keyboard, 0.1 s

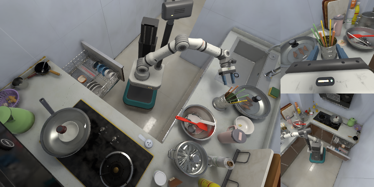R 727 850 475, 19 34 -92, -98 0 -21, 59. Base. Camera 1857, 3 92 40, 100 -3 0

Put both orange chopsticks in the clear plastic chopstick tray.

> f1
